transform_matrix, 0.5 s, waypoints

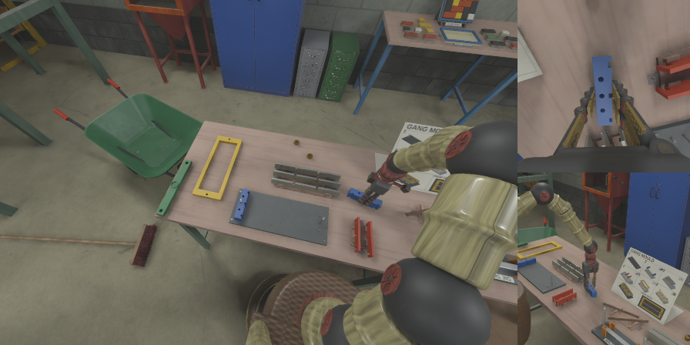R 564 -133 32, 0 -1 -100, -98 21 0, 30. Base. Camera 44 210 872, 51 16 -85, 30 -95 0
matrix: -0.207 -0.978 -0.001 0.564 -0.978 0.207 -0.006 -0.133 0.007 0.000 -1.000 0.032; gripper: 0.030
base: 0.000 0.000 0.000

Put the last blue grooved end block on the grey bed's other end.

matrix: -0.228 -0.974 0.003 0.548 -0.974 0.228 -0.005 -0.118 0.004 -0.004 -1.000 0.114; gripper: 0.018
